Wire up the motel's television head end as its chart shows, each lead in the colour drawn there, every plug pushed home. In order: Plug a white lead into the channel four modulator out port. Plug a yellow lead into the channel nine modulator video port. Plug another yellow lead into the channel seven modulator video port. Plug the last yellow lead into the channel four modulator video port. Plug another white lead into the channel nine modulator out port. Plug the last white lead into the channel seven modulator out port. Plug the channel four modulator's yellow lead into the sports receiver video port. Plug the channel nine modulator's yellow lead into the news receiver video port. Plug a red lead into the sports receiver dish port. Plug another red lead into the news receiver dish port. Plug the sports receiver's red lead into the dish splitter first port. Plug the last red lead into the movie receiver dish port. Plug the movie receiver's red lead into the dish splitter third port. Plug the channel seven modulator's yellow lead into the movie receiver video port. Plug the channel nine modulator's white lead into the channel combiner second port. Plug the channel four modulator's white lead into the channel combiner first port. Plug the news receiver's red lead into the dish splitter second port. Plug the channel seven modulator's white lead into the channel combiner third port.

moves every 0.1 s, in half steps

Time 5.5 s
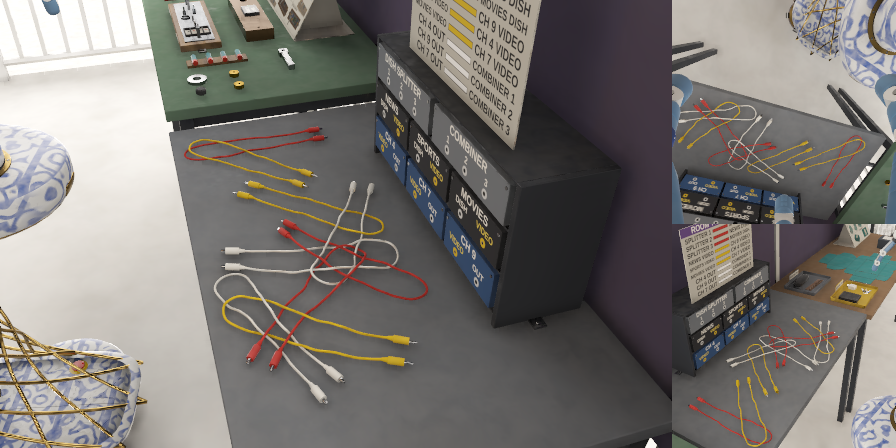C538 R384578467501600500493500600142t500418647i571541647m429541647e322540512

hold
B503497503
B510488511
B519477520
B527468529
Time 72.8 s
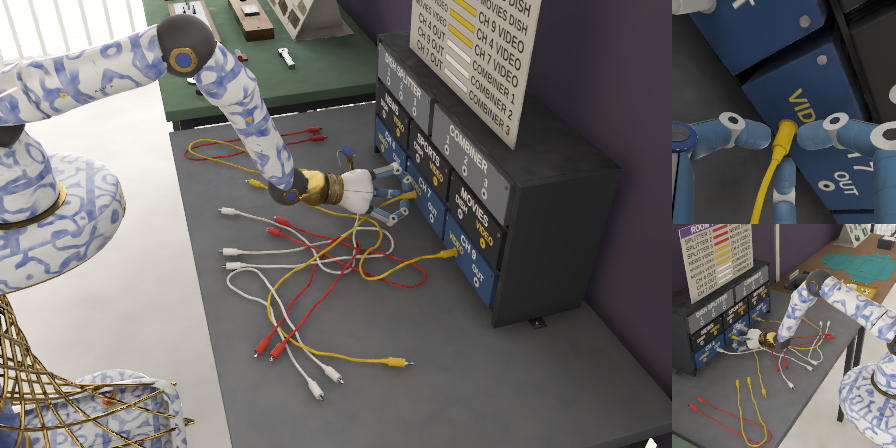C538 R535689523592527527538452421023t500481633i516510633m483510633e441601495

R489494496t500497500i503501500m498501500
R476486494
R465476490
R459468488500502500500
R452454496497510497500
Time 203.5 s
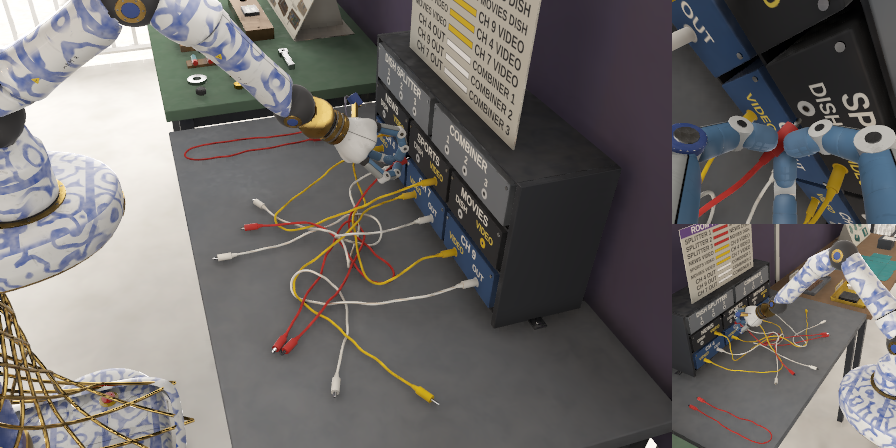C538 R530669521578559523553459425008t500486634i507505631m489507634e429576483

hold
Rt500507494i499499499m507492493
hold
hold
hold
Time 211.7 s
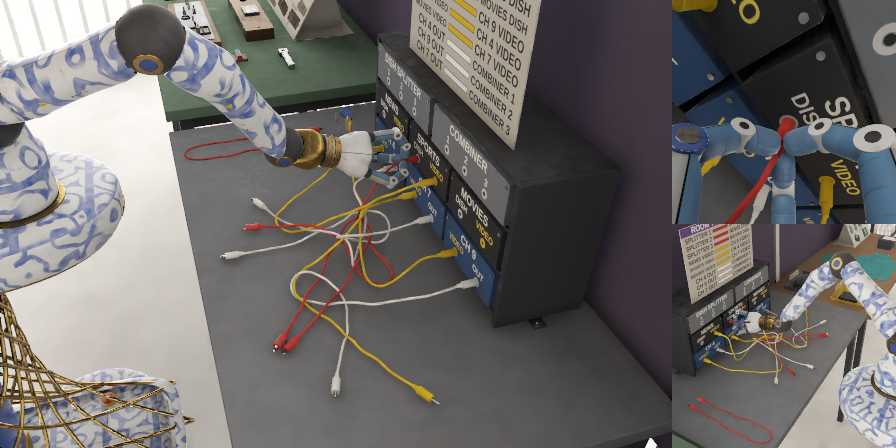C538 R534668522592528527538452421006t500488631i508504632m489506632e436589473

Rt500499501i501501500m501500500
Rt500495502i506504501m496503501
Rt500493502i508505501m495503501
Rt500492503m494504502
Rm497502501
Rt500499500m499501500
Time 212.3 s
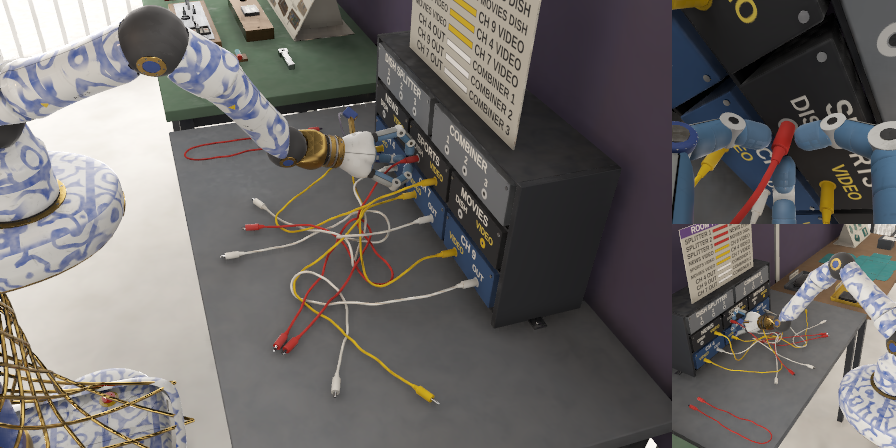C538 R535668523592527527538452421022t500481633i516509633m484509633e436590473

hold
R494498499t500497500i503502500m497502500
R483492496t500497500
R472482492
R464472488
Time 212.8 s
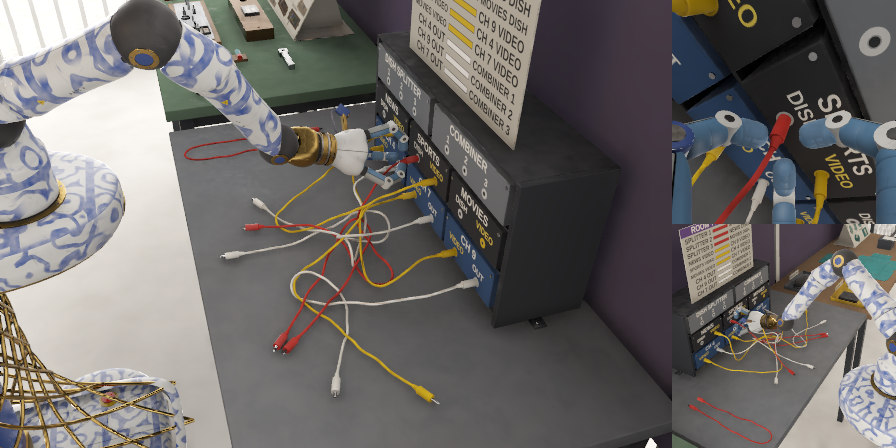C538 R530665521592527527538452421027t500478633i519511633m481511633e434587472

R457462486498500504500
R453450484496500511500
R444440479494500521500
R436438473491500533500
R430442470489500540500
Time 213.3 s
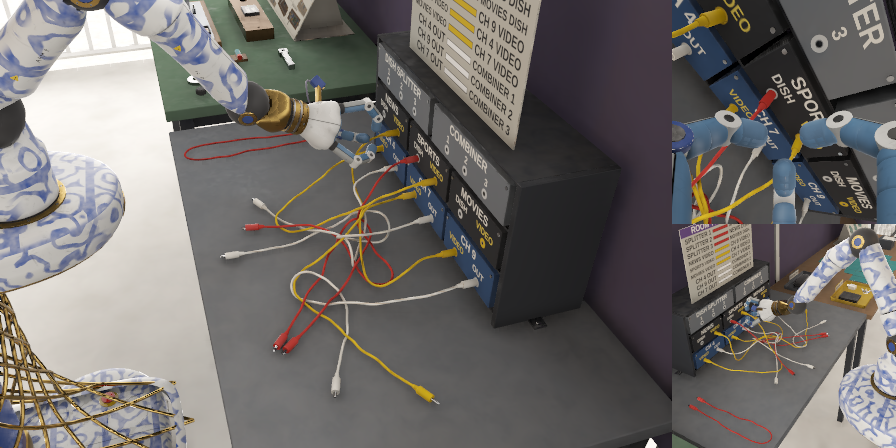C538 R515652516586545525546455423028t500478633i519511633m481511633e419566472

R430448470488500541500
R436456473490500537500
R445462475492500530500
R454468479494500524500
R463476484496500517500
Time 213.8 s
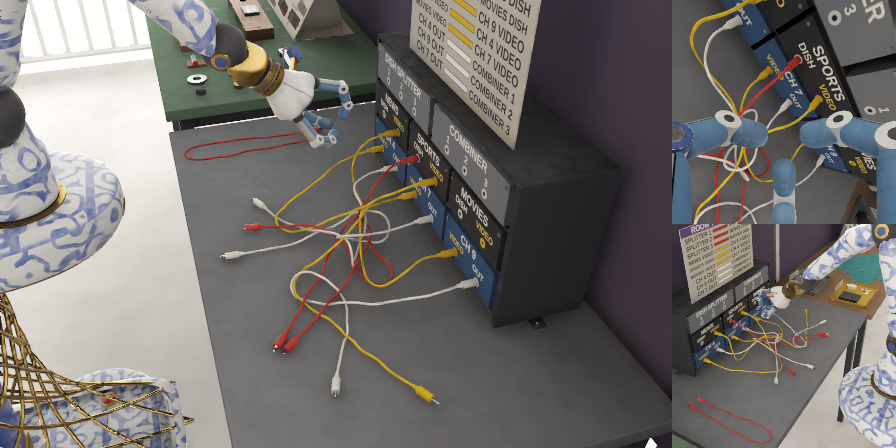C538 R499642509570568521557463427028t500478633i519511633m481511633e396549478

R477484488498500510500
hold
R499498498
R500500500498500501500
hold
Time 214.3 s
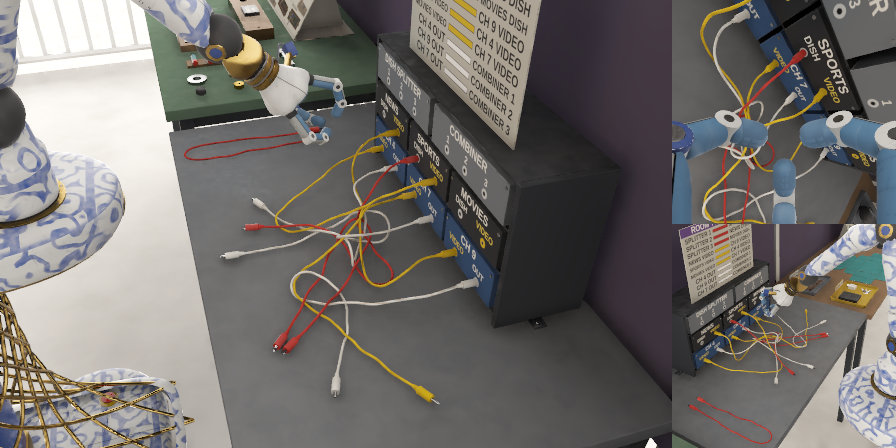C538 R497641508568571520559464427028t500478633i519511633m481511633e393547479

hold
hold
R497504513501498502500
R493510529500498503500
R492516546498496507500
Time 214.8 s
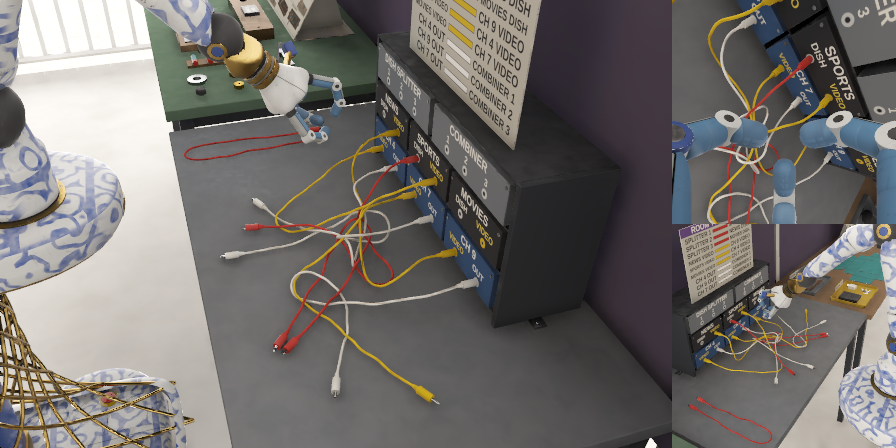C538 R496643512566572521560465428028t500478633i519511633m481511633e393548481

R487518560498494510500
R485524572497492513500
R482528585497490515500
R480534600497490518500
R477538613497492518500
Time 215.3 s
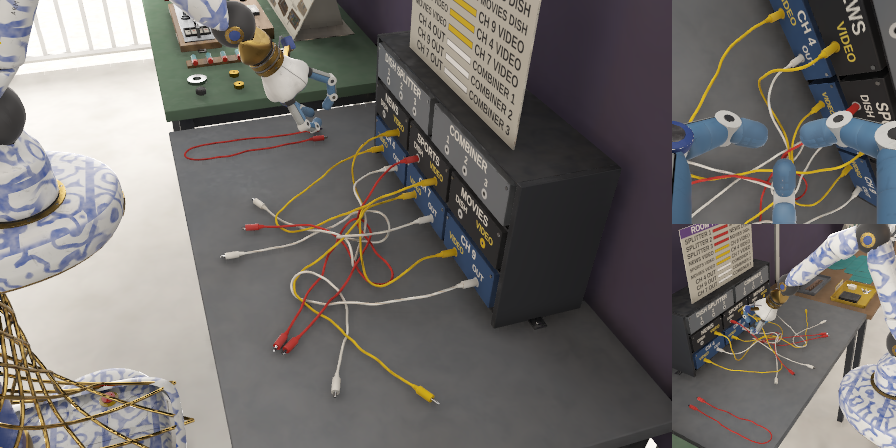C538 R491651535554581524570473434028t500478633i519511633m481511633e397550496

R475540620497498518500
R475540620499504514500
R473542621499508508500
R473546621500512503500
R476550621499514498500
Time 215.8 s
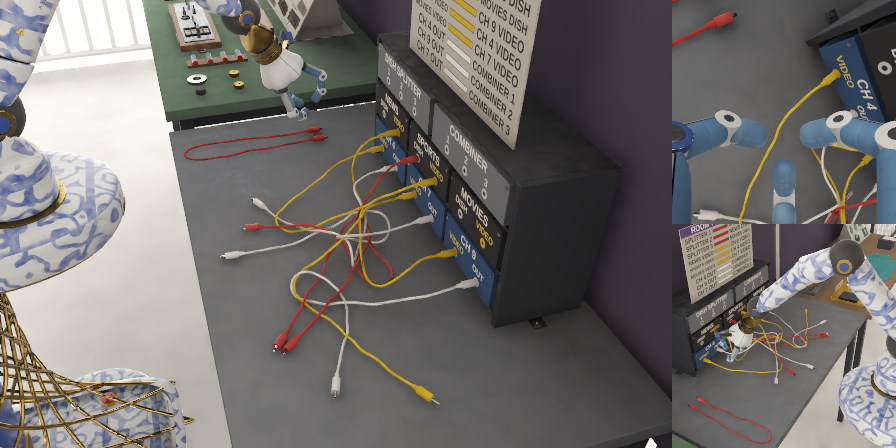C538 R484663568547586520568480429028t500478633i519511633m481511633e398559523

R478552617499512496500
R479558612498508494500
R482564606496502493500
R486566595496498493500
R487562578498498494500
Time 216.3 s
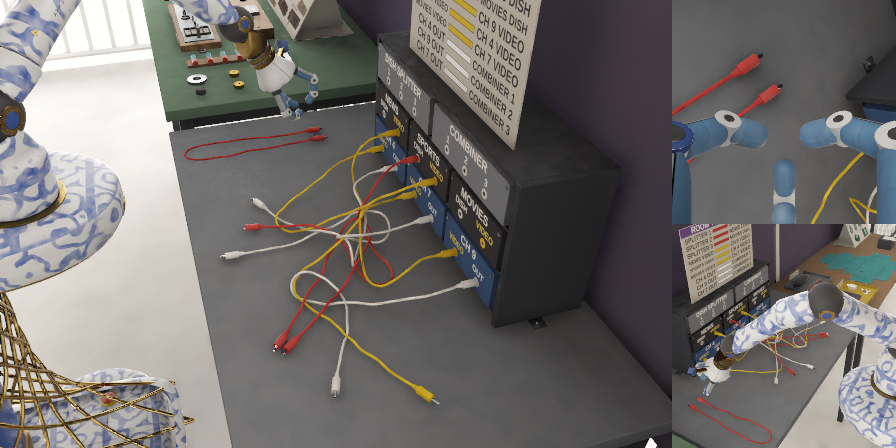C538 R479679596551585515564475427028t500478633i519511633m481511633e391578549

R492556562499498496500
R494552549497498497500e503556531
R498542535499498498500e507544520
R499532524
R500518513
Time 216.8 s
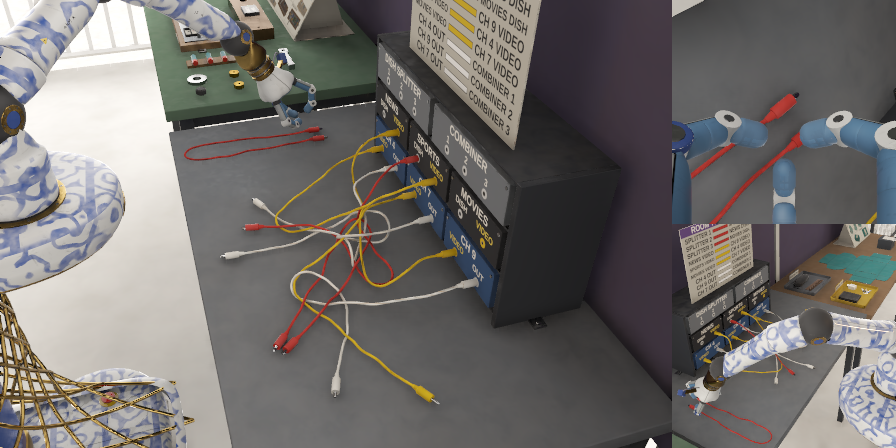C538 R478691607552584514564473428028t500478633i519511633m481511633e391593558

hold
hold
hold
R511508504
R522516508
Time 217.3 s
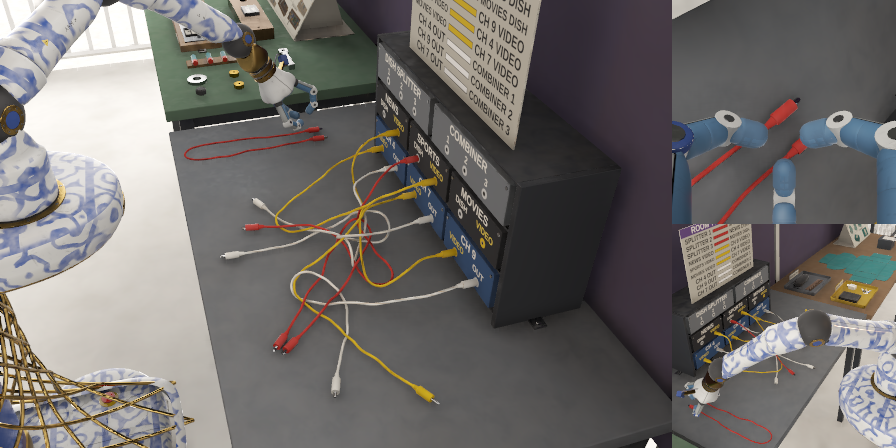C538 R480692607552584515564473428028t500478633i519511633m481511633e392594559

R526524509500502500500
R523528509
R519528507502502499500
R514524504
R507520502
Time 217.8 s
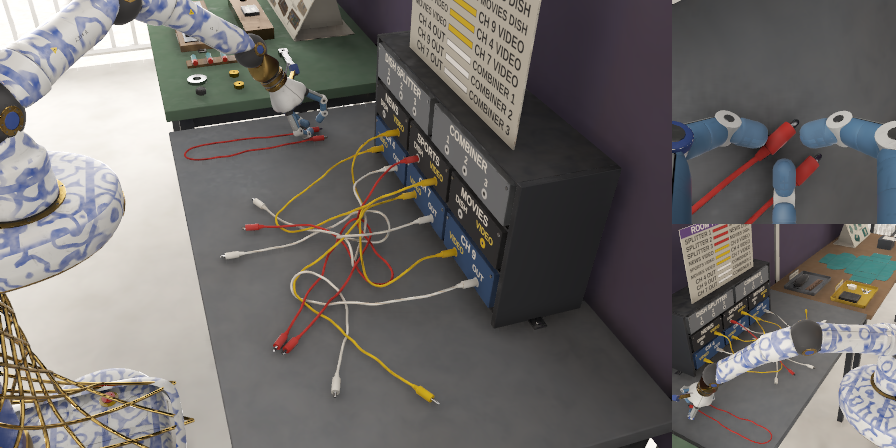C538 R485699609553584514563473427028t500478633i519511633m481511633e397603560

R503516500
hold
R500504500
hold
R502504499t500506501i495497500m504497500
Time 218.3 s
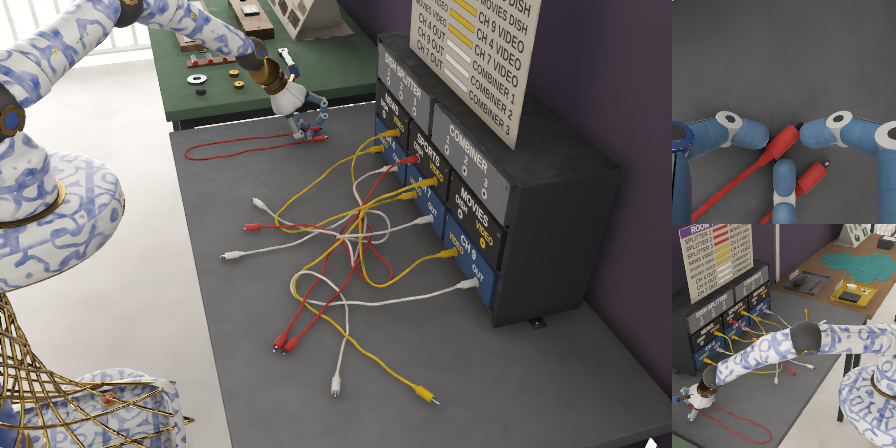C538 R485700610553584514563473427027t500479632i519511633m481511633e397605560

hold
Rm504497500
R502504499t500505500i495497500m505497500
Ri495497500m505497500
Rt500504500i495497500m505497500
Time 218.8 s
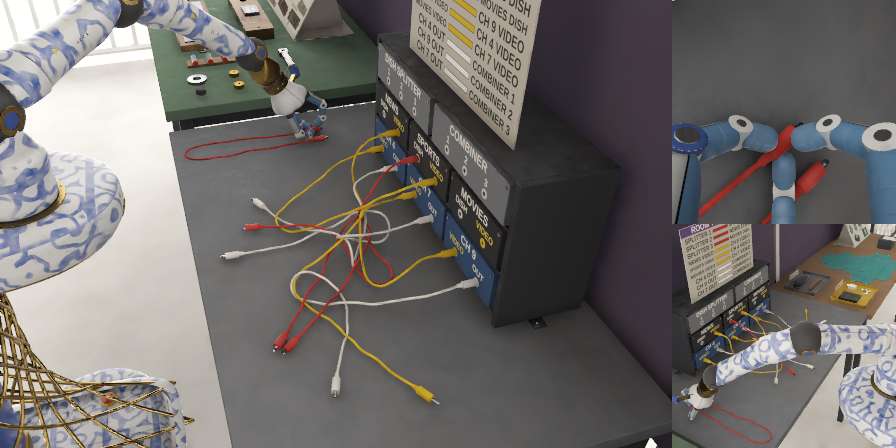C538 R486700610553584515563473427013t500486633i513507633m487507634e397605560

Rt500501498i497499498m503499498
Rt500503497i495498496m505497496
hold
R500504497i497498498m503497497
Rm504497496
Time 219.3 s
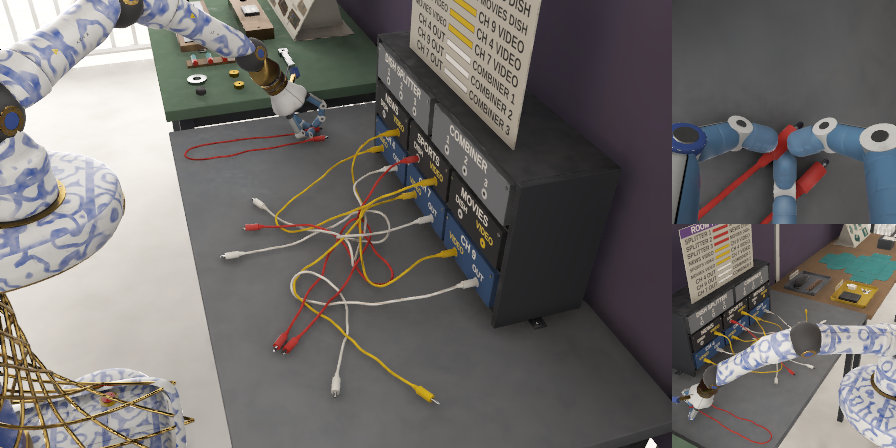C538 R486700610553584514563473427010t500486633i510506630m488508633e397605560

hold
R500504500t500505497i498498500m505495496
Rt500505496i497498499m505494495
R500498497m506494494
R500484497t500506496i496498499m507493494
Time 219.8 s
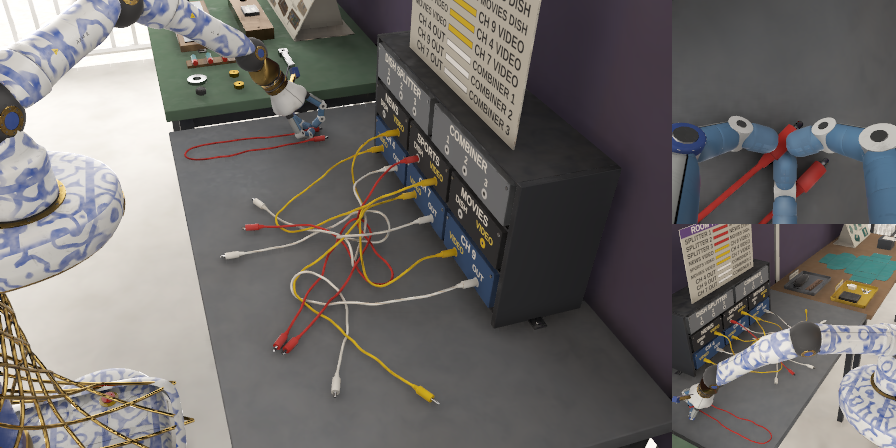C538 R486700609553584514563473427010t500486632i509505630m488508632e397605560

R501466494i497498500m506493494
R501452489t500505496i500500501m505494495
R501460489501500502500
R501480494m505493495
hold
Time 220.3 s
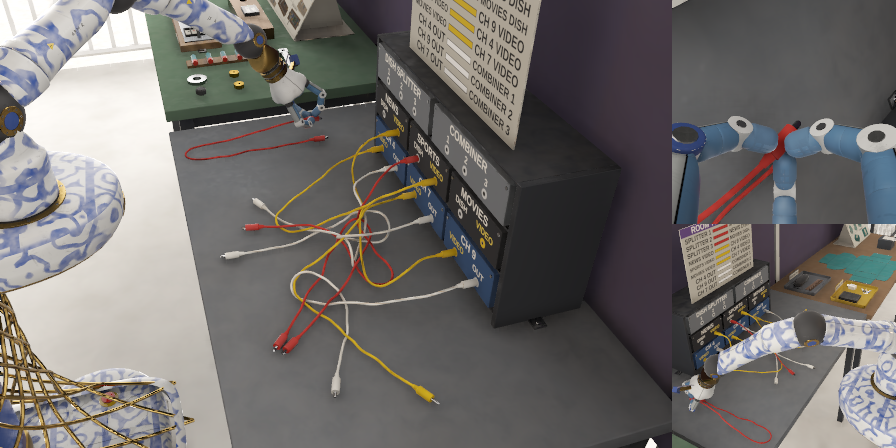C538 R486692607552584515563474427009t500486632i509505630m488507632e396597558

hold
hold
R500468482503500500500i501500502
R502438459506498501500
R501426436507496499500t500506496m505492494
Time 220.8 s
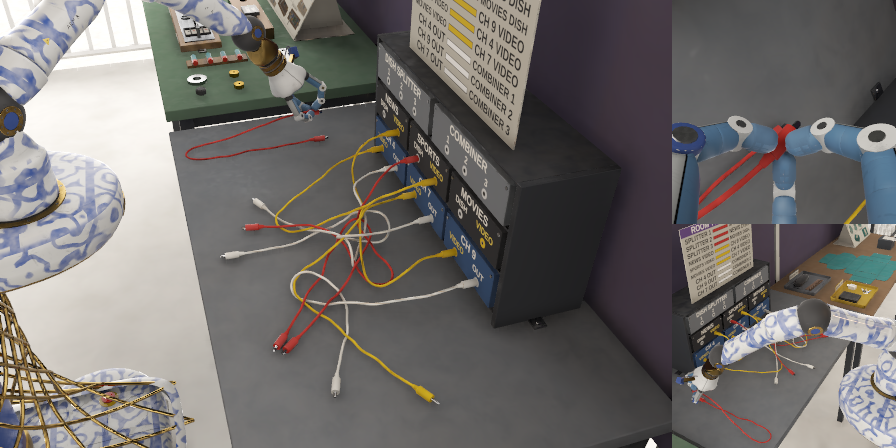C538 R486683602553583518564476427010t500486632i509505631m488507632e396590554

R503428422509496495500
R504434411510492487500t500507495i499499500m506492493
R503440404509488477500i498499499m507491492
R502446399510490471500t500508494i498498499
R509454401508494470500
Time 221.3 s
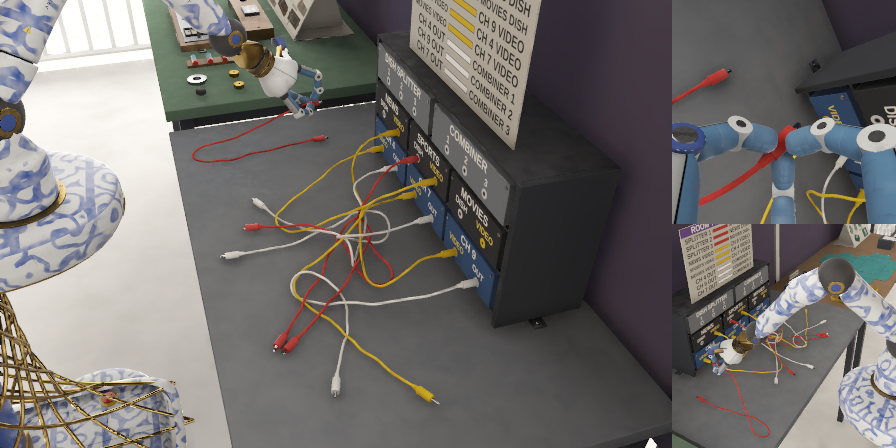C538 R487666577566569530564470429010t500486632i509505631m487506632e395566536

R539466413504500473500
R570482431500506479500e525508492
R587504461497508487500t500506496i500500501m507492494e537536516
R589518491496510493500i501500501m506493494e542552528
R578522506496510495500m507493494
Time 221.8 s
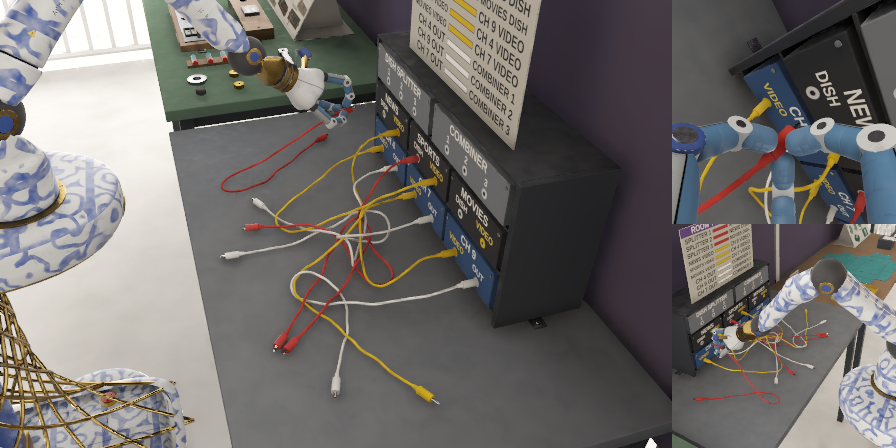C538 R507665565576559526555461426010t500486632i509505631m487506632e402569534

R564522511497508497500t500508494i499499500m508492493
R547516513m508492492
R533512512
R516506507
Rt500506495i500500501m507492493
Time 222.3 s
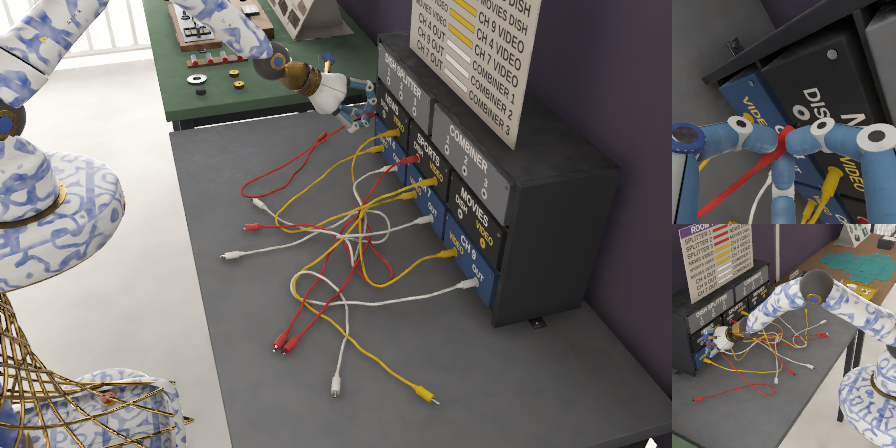C538 R517668567577559523553460425010t500486632i509505631m487507632e409578538

R500500500t500505496i501500501m505494495
hold
Rt500506496m506494495
R505500506
R511500509
R514504507
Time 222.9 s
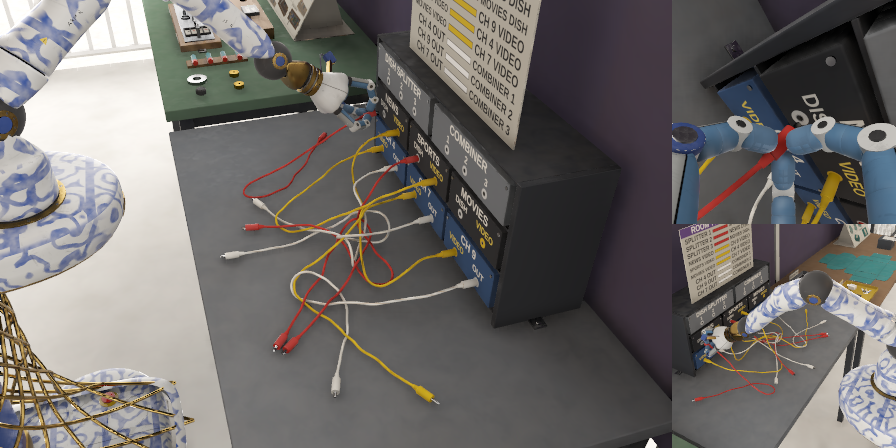C538 R518668568578559523553460425011t500486632i510505632m487507632e409579538

R511506504
R508504501
R506504498
R505504496
R506504498
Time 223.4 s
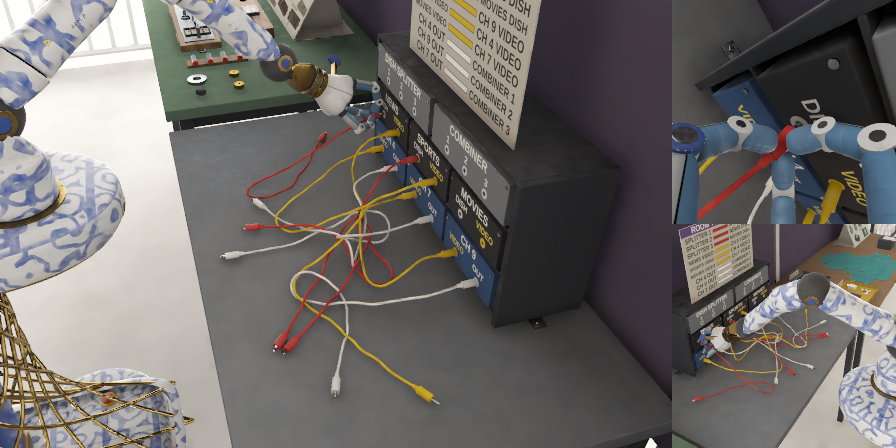C538 R520669568578559523553460425011t500486632i510505632m487507632e411581538

R506504498
R506504498
R506504498t500507495m507493494
R507506499500500497500i498500500m507492493
R506502501503500487500t500508494i497499500m508492492
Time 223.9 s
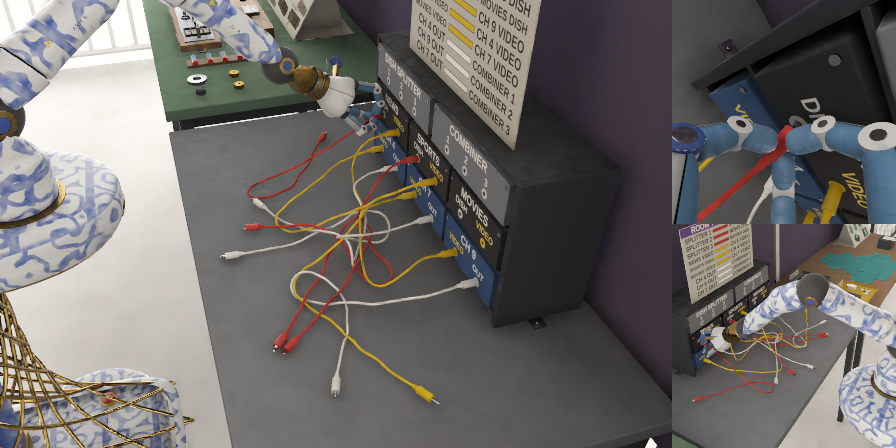C538 R521670568578558523553459425011t500486632i510504630m487507632e412582538

R503498500506500476500i498500501
R501494502510500471500
R501492502508500470500m508492493e479536544
R501490502508500470500
R501488504508500470500t500507495i494497494m508493494
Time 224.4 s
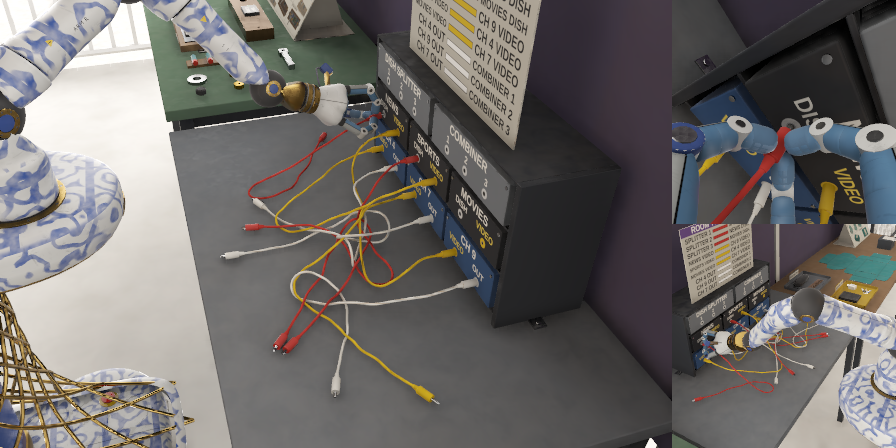C538 R521669568589536527542453422010t500486632i509504631m487506632e408590547

R504490502506502479500
hold
R507496502i500501500
R508496504
R510498502
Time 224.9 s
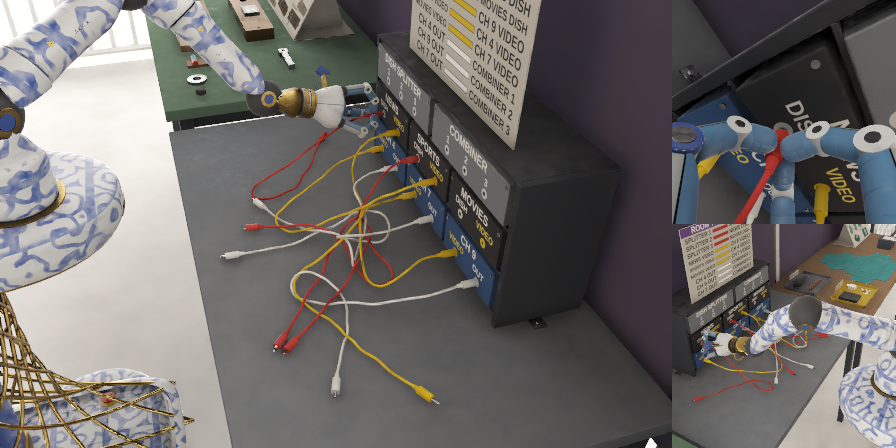C538 R522668568592528527537452421008t500486631i506503628m487506632e407593549

R508500501
Ri500499500
hold
hold
R504498502t500504498m504496497
R503500500t500500501i500501500m501500500
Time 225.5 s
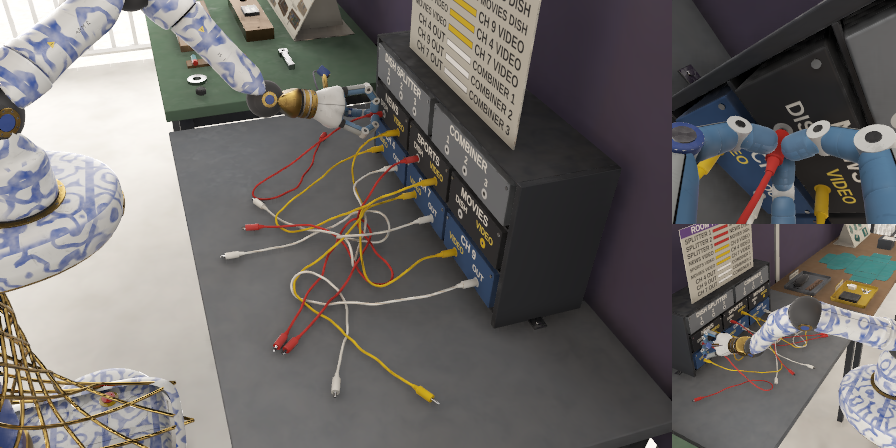C538 R522668568592527527537452421008t500486631i506503628m487507631e407593549

R496502498t500499500i501501500m499500500
R489504496t500498500m498501500
R486506496t500497499i503502500
R486506496t500500499i500501500m501499499
R489506496t500501500i501500500m501499500
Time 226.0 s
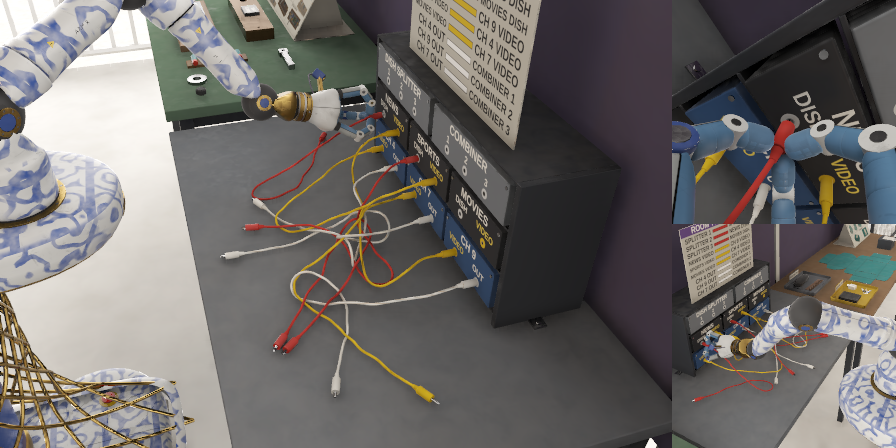C538 R519669567592527527537452421012t500483631i508505628m486507631e406593550

R493504498i504502502m501500501
Rt500500501i505502503
Ri505503503
Rt500502501i501500503m502499500
Rt500505501i498499502m504498500
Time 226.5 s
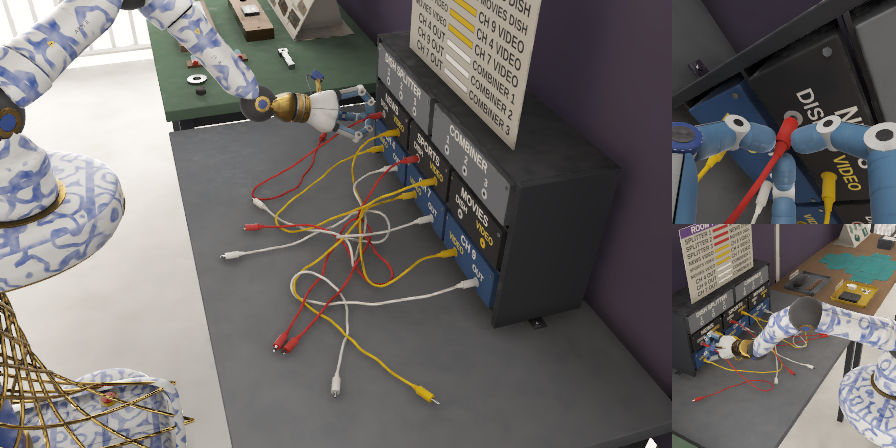C538 R518670567592527527537452421014t500485632i512507632m487507632e406593550

Ri497498501
Rt500505500i496498500m504498500
Rt500500499i496497500m500500501
R500500500t500499499i496498500m500500499
Rt500503498i497498498m504498497
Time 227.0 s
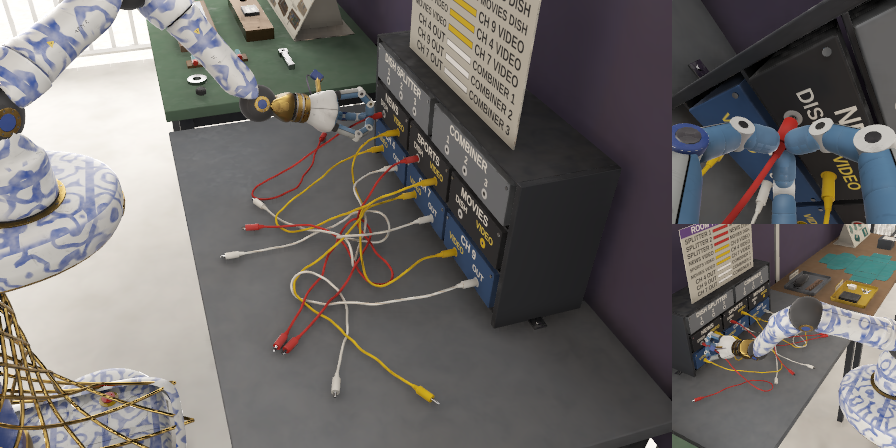C538 R518670567592527527537452421008t500487633i508505633m489507633e406593550

Rt500507496i494497494m509495493
Rt500509495i492496492m511493492
R503496500t500508496i493496494m510493493
R507494502t500506497m508495495
R510494502t500506496m508495494
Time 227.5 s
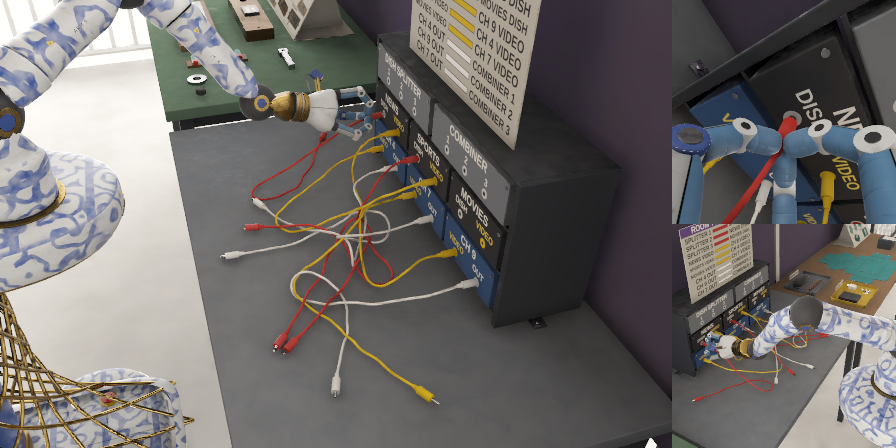C538 R518669567592527527537452421003t500490632i505503630m490507632e406593550

R515496503t500507496i493496495m509494494
R517498504t500507496m510493493
R519498505t500508496i494496496
R522498505t500508495i493496495m511493492
R519498505t500509495m512492492
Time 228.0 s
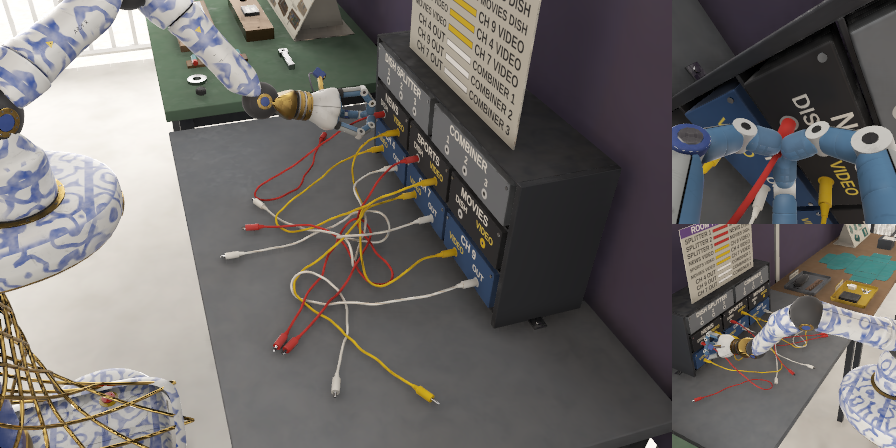C538 R520669568592528527537452421004t500489631i505503629m490507632e406593550

R519502505i492495494m512492491
R518506503
R515504503
R513502503
hold
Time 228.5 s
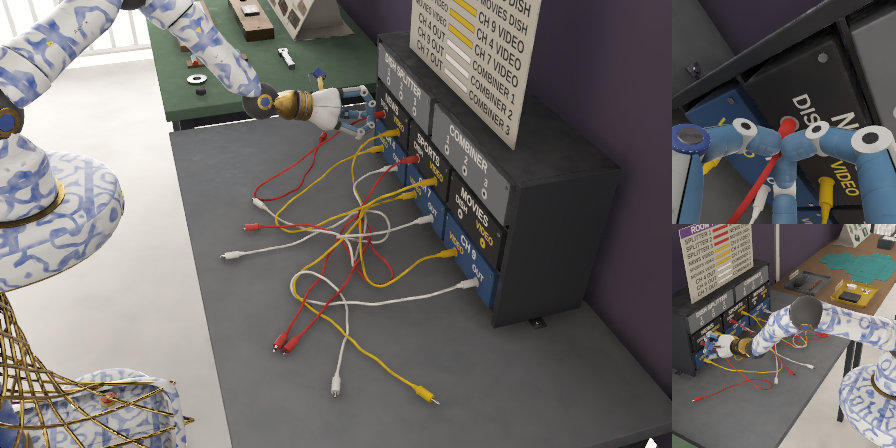C538 R520669568592527527537452421004t500489631i505503629m490507631e406593550

hold
Rt500508495i493496495m511493492
Rt500502498i500500499m505496496
Rt500495500i508504502m497501500
Rt500492502i511506504m494503502
Rt500492503i511506504m493503503
Rt500494503m493503504
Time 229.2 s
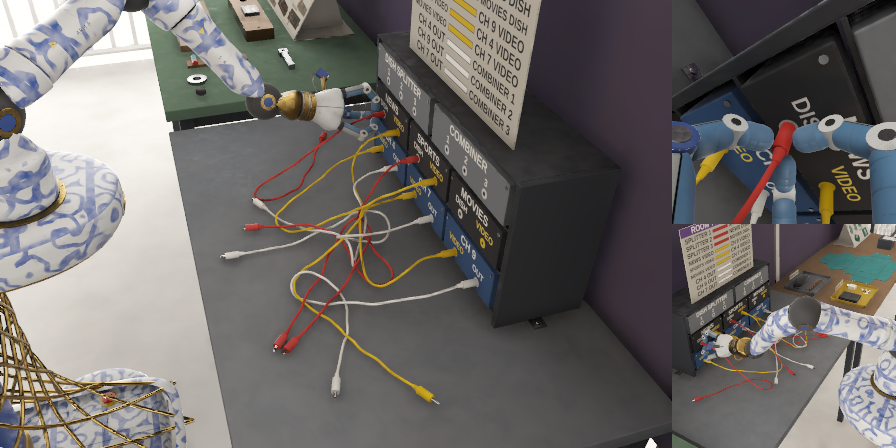C538 R521669568592527527537452421020t500482633i515509632m485509632e407594550

Rt500498500i502501501m498501501
R499498498t500500499
R492496496t500497499i503502500m498502499
R481490493t500497500e484484503
R468478490e476472502
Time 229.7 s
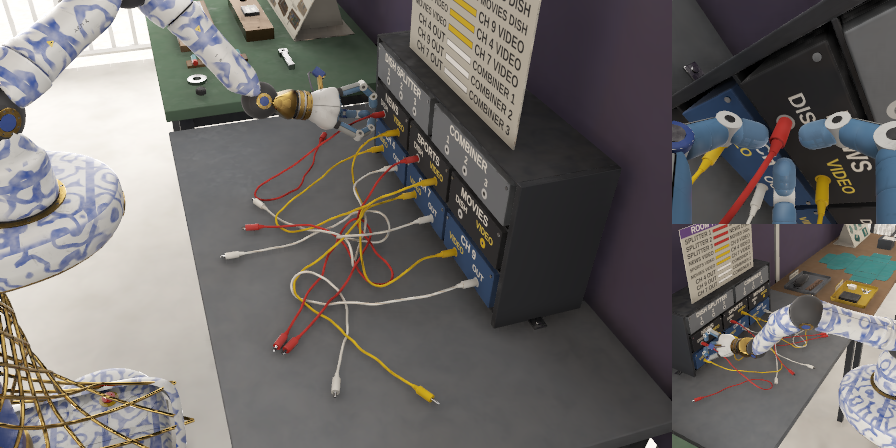C538 R518667567592527527537452421027t500478632i518511633m482511632e406592550

R459468488e469458497
R455458483497492500500e473446486
R455454477490480498500
R456462466486470499500
R457480455483460498500
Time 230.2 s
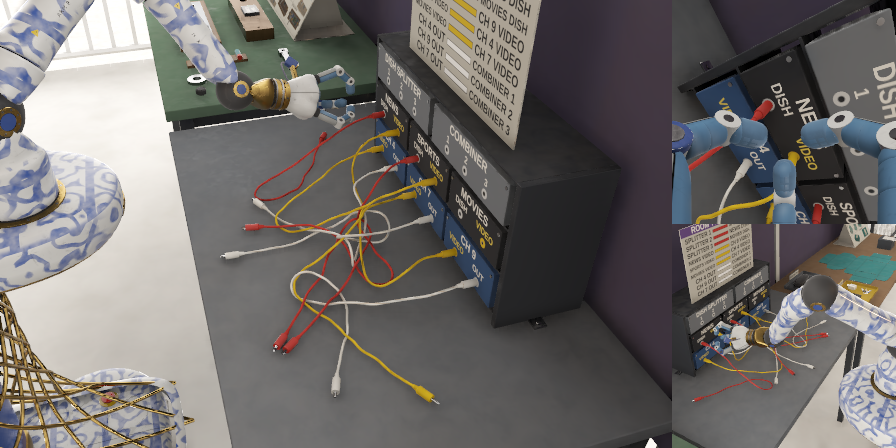C538 R506657561587528540549446432029t500478633i519511633m481511632e401578544

R459498451482454500500
R463510450483452501500
R466514450483450504500e541492453
R469516453480450507500e539500457
R470518455479448509500e539504460
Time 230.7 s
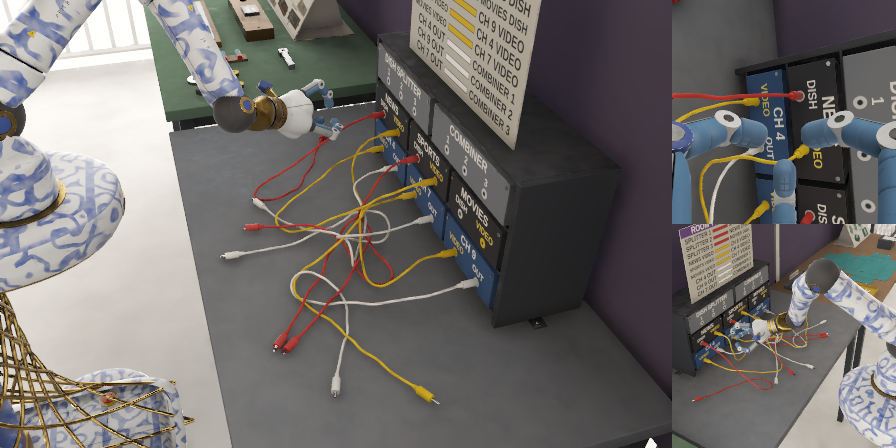C538 R496660549563539567572438469029t500478633i519511633m481511632e410573531

R471518456477446514500e539508462
R473520455476444515500e538514468
R474520456473444515500e536522475
R473522458470440514500e534528482
R473522458466436513500e535534489
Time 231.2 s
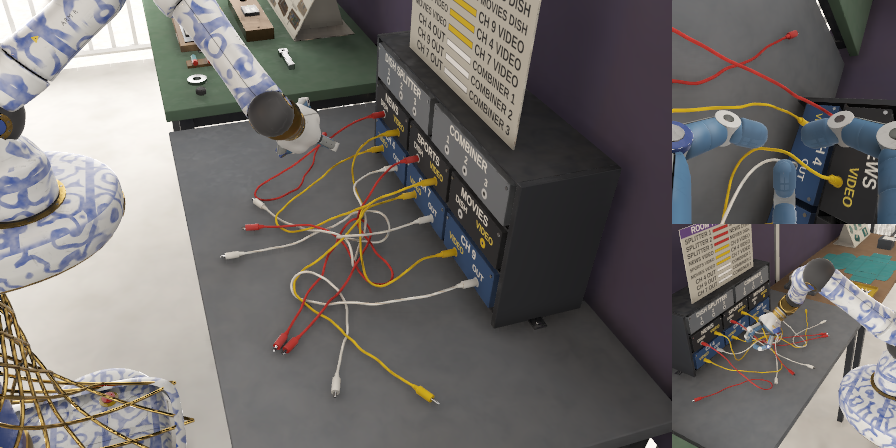C538 R487666538518562576580446525029t500478633i519511633m481511632e419577523

R474522456465434511500e533538493
R473524458465430508500e533544499
R470528458470424504500e530548501
R470530458474420501500
R470532458480416501500
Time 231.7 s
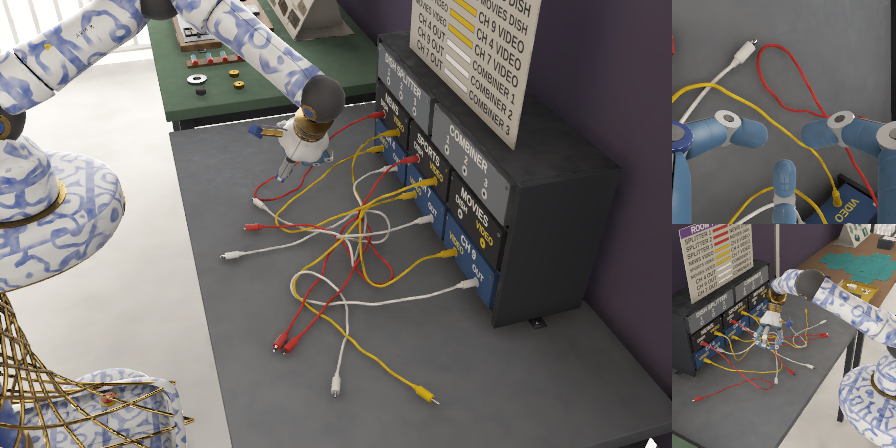C538 R478673526471581551542463583029t500478633i519511633m481511632e427588523

R468536456484414503500
R470540458488418502500
R470542460491424502500
R472542466493434501500
R476544471493442501500
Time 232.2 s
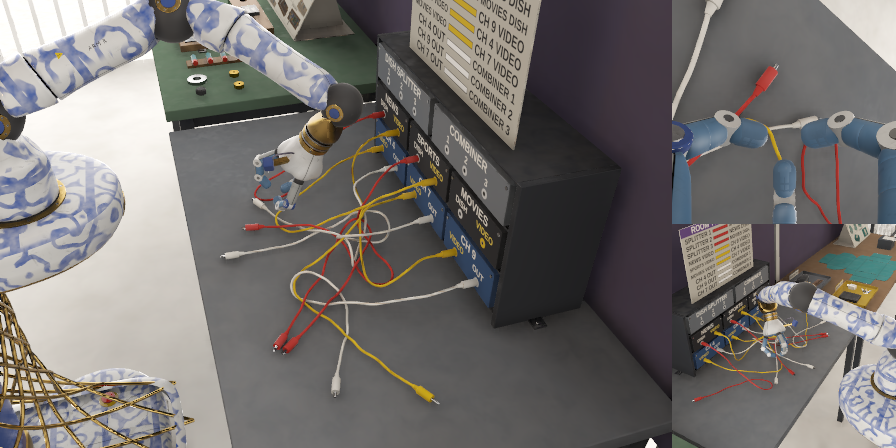C538 R469684515448584515480471593029t500478633i519511633m481511632e430599526

R479540475496458501500
R483534480497476500500
R488526486497490500500
R495512494
hold
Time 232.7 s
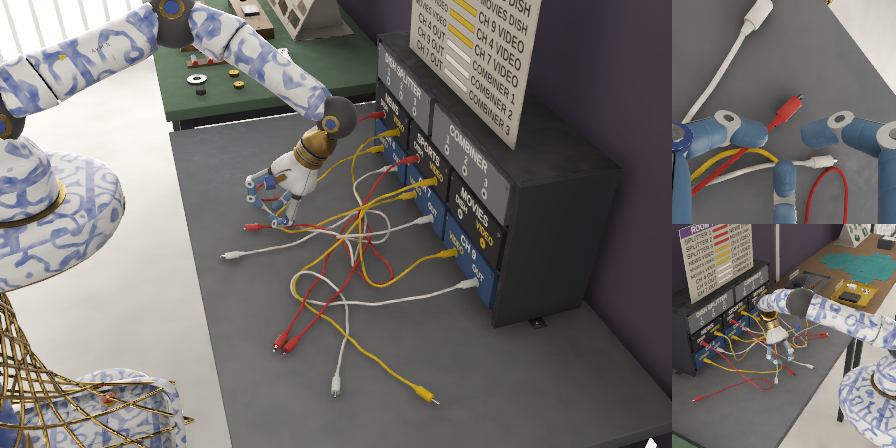C538 R466691510446584504465473590029t500478633i519511633m481511632e430603529

hold
hold
R488506502500496500500
R476514502500492500500
R470522502500490500500
R472526500500490500500
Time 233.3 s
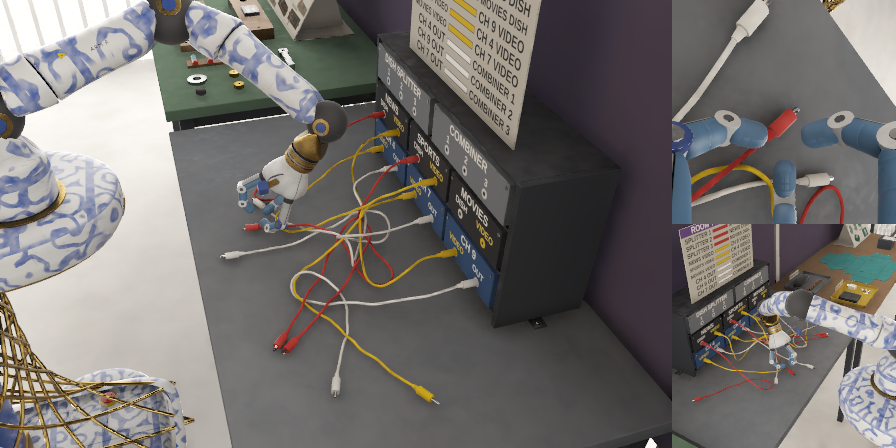C538 R461695511446584501460473588029t500478633i519511633m481511632e428602532

R477526501500492500500
R486524502
R493520501
R497516500
R497508500
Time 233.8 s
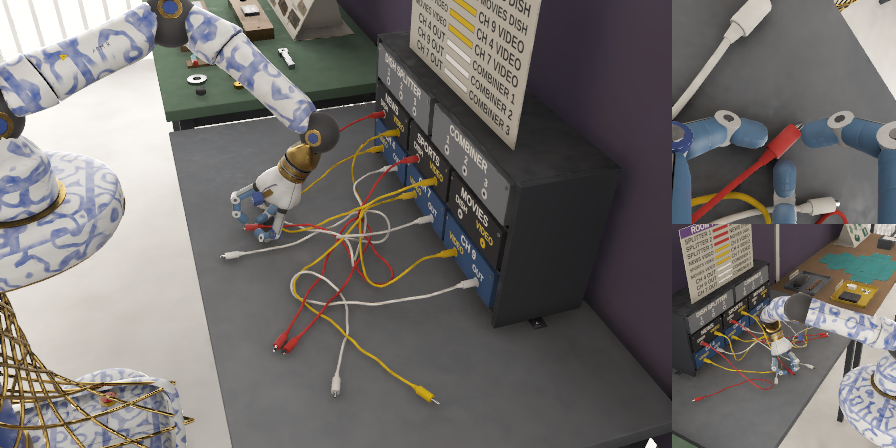C538 R458700511446584500458473587029t500478633i519511633m481511632e427604534

hold
R500500500
Rt500504500i498498500m502498500
Rt500506500i496497500m504497500
hold
